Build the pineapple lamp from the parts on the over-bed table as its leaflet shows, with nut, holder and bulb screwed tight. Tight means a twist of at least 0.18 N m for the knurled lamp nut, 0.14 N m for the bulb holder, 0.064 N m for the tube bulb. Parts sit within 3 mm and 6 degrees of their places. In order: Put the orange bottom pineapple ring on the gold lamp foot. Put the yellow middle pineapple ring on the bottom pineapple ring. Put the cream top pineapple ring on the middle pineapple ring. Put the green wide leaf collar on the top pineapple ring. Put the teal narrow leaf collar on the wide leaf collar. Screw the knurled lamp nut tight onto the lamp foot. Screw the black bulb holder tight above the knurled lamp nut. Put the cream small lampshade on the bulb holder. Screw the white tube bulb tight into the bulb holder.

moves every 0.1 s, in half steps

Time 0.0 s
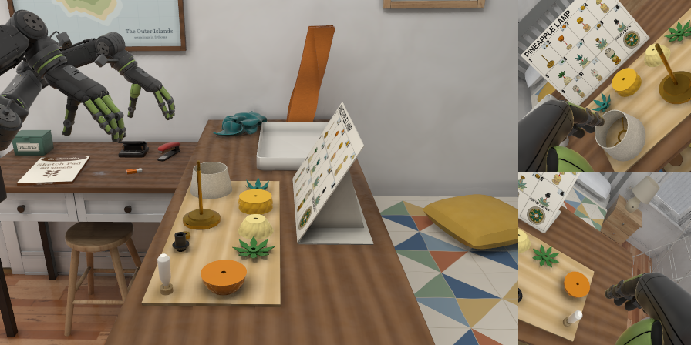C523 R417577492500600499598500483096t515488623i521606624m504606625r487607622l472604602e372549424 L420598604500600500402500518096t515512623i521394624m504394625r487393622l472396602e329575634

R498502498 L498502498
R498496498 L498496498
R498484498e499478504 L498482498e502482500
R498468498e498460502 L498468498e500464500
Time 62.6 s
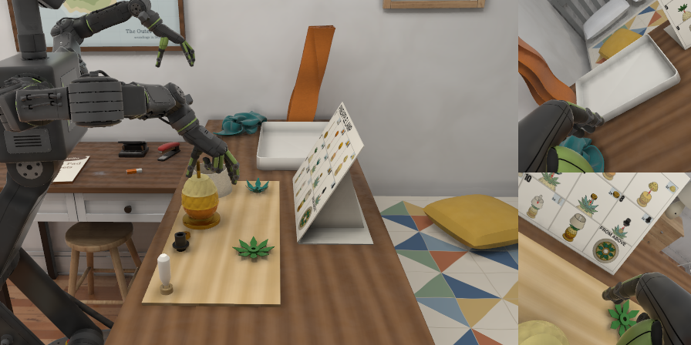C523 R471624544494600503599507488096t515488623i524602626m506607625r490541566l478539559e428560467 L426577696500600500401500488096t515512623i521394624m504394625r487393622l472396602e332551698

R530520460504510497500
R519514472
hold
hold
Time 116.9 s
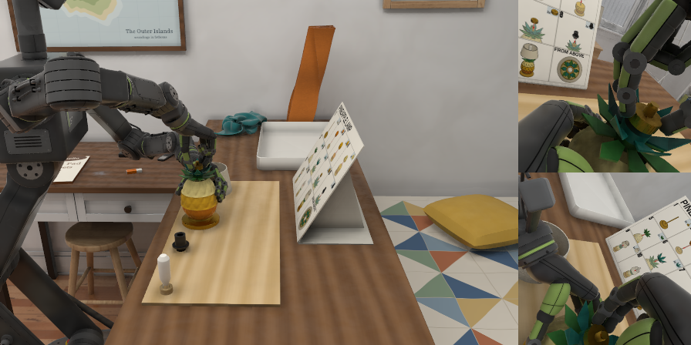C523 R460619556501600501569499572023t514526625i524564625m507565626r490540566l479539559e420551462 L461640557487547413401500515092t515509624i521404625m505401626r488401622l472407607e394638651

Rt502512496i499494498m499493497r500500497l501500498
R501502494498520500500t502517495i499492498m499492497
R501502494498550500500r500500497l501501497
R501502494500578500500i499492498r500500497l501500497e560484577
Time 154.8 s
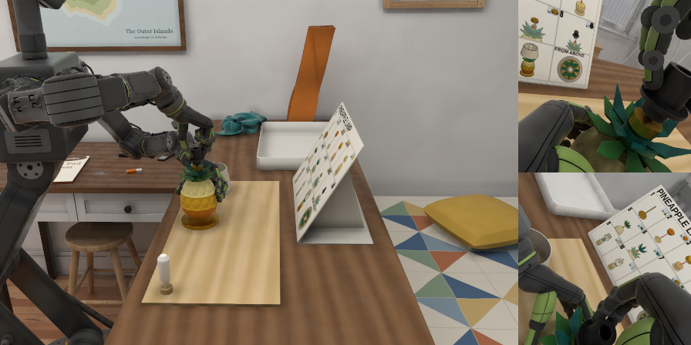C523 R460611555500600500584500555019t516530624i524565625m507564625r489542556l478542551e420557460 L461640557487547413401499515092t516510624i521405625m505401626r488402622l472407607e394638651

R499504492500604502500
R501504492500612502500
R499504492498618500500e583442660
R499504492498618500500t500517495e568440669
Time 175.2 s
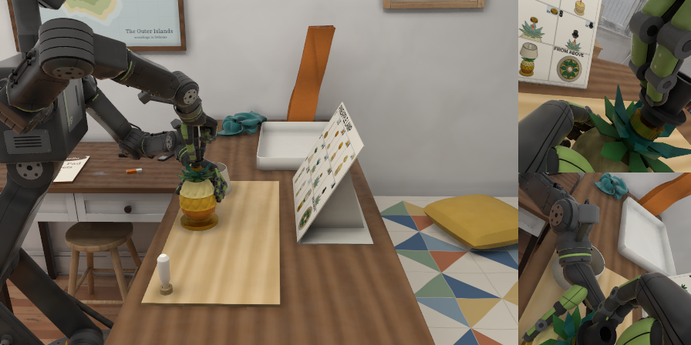C523 R460612555500600500524500597021t515527624i524565625m506562624r490543556l478542551e417536468 L461639557487547413401499515091t516509624i522405626m505402626r488403623l472407607e394638651

Rt501495500i500507500m500508500r500499501l500499501
R501500496t501495500m500508501r500499502
Rt500496500r500498506l501498505
Rt499499500r500499504l501499504
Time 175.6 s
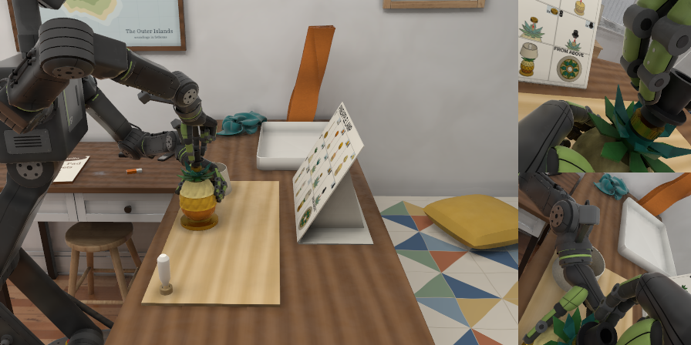C523 R460612556500600500524500597034t516521624i524571625m506571625r490542558l478540552e417536468 L461639557487547413401499515091t516509624i522405626m505402626r488403623l472407607e394638651

Rr501497504l501498504
Rr500499505l500499504
Rl500500504
hold
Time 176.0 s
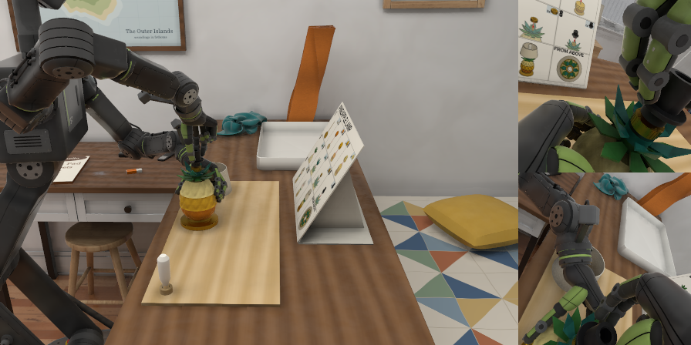C523 R460612556500600500524500597035t515522624i524572625m506572625r490540564l478539558e417536468 L461639557487547413401499515091t516509624i522405626m505402626r488403623l472407607e394638651

R501500496500488500500r500500502
R501500496500460500500r500500501
R503500493500430500500
R501502494500408500500
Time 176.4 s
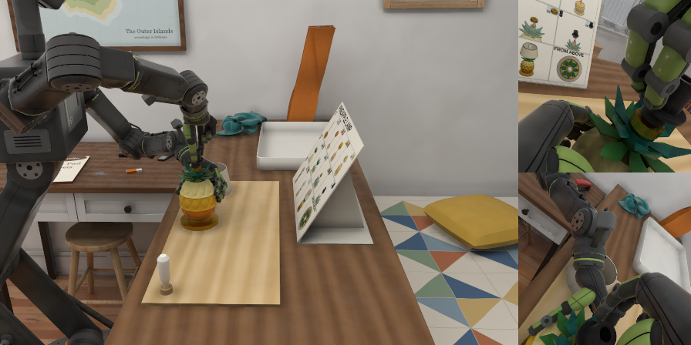C523 R460612555500600500496500600035t515522624i524572625m506572625r490540566l478539559e422544467 L461639556487547413401499515091t516509624i522405626m504402626r488403623l472407607e394638651

R499502496500392500500
R498502498500386500500
R498502498500384500500 Lm500510500r501502500
R497504496500386498500
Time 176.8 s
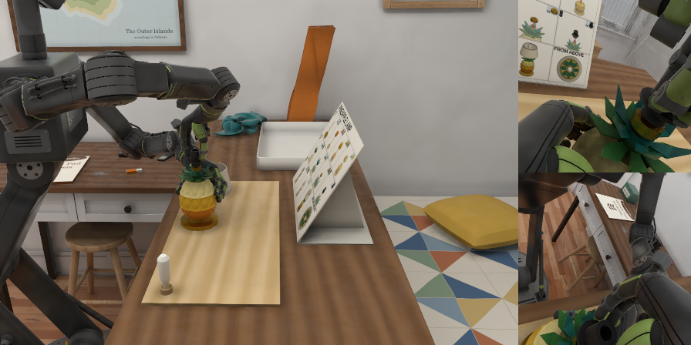C523 R460612555500600500424500565035t515522624i524572625m506572625r490540566l478540559e434553479 L461639557486547413401499515091t516509624i522405626m505402626r488403623l472407607e394638651

R497504496500386498500
R499502494498388498500e543492629
R499502494498386498500
R499502494498386498500e519472619
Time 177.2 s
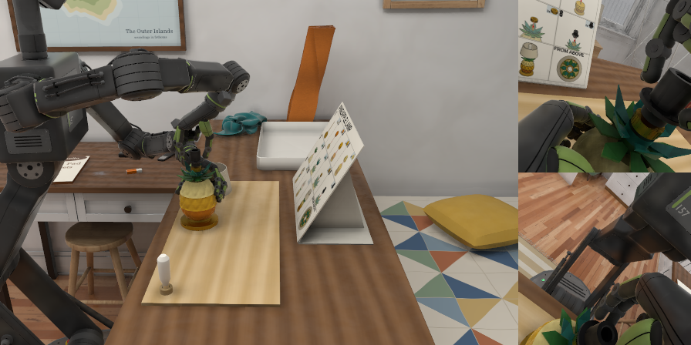C523 R459612555500600501401500486035t515522624i524572625m506572625r490540566l478540559e441553496 L461639557486547413401499515091t516509624i522405626m505402626r488403622l472407607e394638651

R499502494498386498500e504448615
R501500494497386496500e497448600
R501502492499386496500
R501502492500388498500
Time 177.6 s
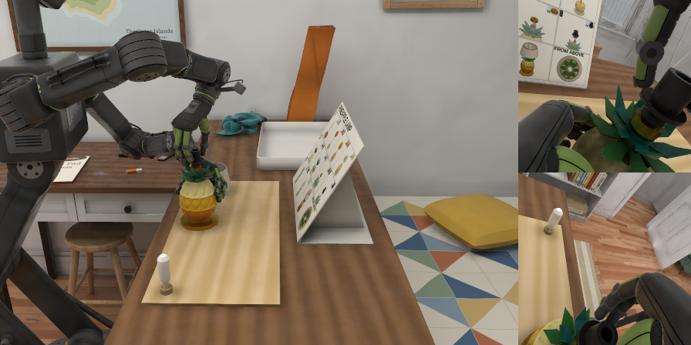C523 R459612555500600501446501416035t515522624i524572625m506572625r490540566l478540559e441545506 L461639557486547413401499515091t516509624i522405626m505402626r488403622l472407607e394638651

R501500494498388498500e491468550
R501502496498388498500e482450546
R501502496500388498500
R503500493500388500500e487472504
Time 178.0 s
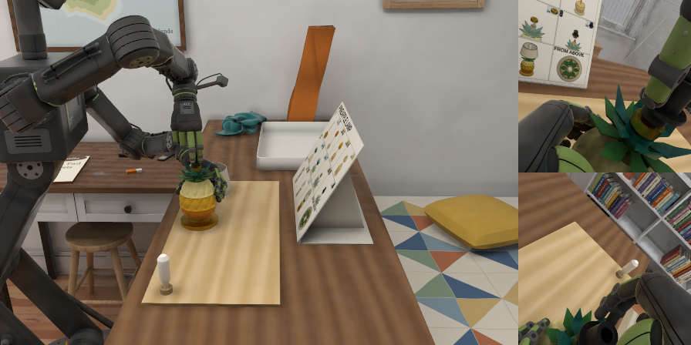C523 R459612555501600501527500404035t515522624i524572625m506572625r490540566l478540559e437537503 L461639557486547413401499515091t516509624i522405626m505402626r489403622l472407607e394638651

R503502493500388500500
R503502493500388498500
R503500495500394498500
R503500495500410498500
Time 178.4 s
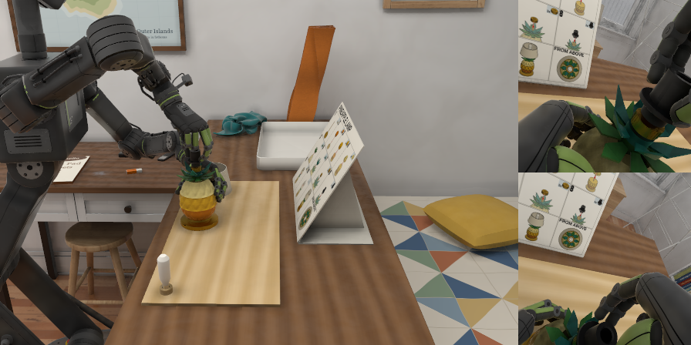C523 R460612555500600500589500455035t515522624i524572625m506572625r490540566l478540559e432537488 L461639557487547413401499515091t516509624i522405626m505402626r489403622l472407607e394638651

R503502495500432498500
R501502494500466500500
Lt496472503r500503500
hold
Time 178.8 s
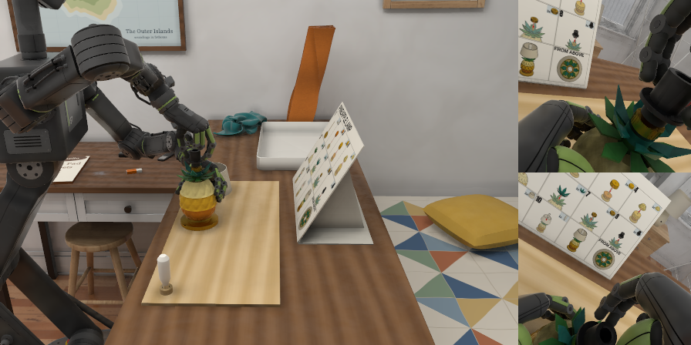C523 R460612555500600500599500485035t515522624i524572625m506572625r490540566l478540559e428540479 L461639557487547413401499515090t516509624i522405626m505402626r488403622l472407607e394638651

hold
Rt500505500i500495500m500495500
R501502492 Lt496471503m501510500r500504500
Ri500495500m500495500
Rt500504500i500495500m500495500
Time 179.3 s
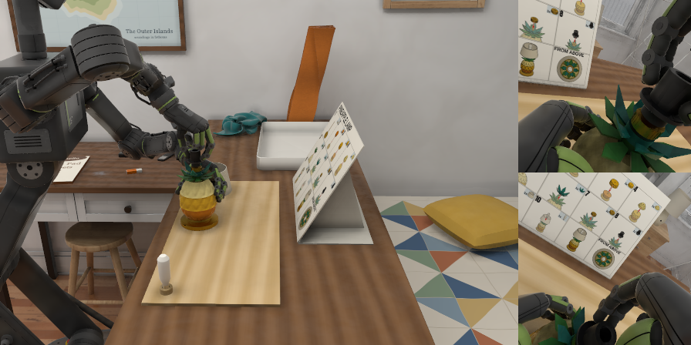C523 R460612555500600500599500485026t515526624i524567625m506567625r490540566l478540559e428540479 L461640557487547413401499515091t516510624i522405626m505402626r488403622l472407607e394638651

Rt500499500i500495500m500495500
R503500493500504500500i500495500m500495500
R503502493500524500500i500499500m500495500
R501502494500550500500m500495500
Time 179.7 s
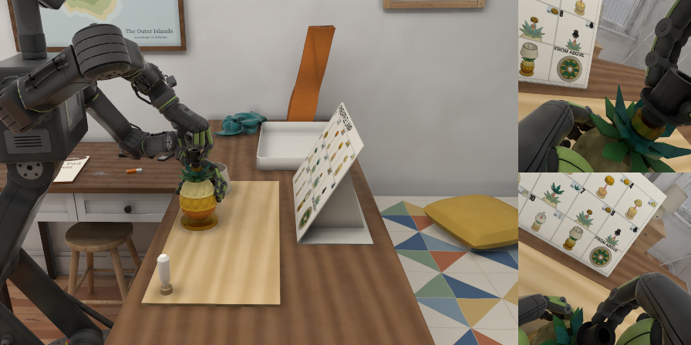C523 R460612554500600500597500477023t515524624i524563626m506561626r490540566l478540559e429539481 L461640556487547413401499515091t516509624i522405626m505402626r488404622l472407607e394638651

R499502496500572500500t500502500i500499500m500499500
R499504496500586500500t501513497i499493498m500495497r500500499l501500499
R499504496500590500500t503525493i498488496m500490494r500500497l501500497
R499504494500594500500t504532488i497485494m499485492
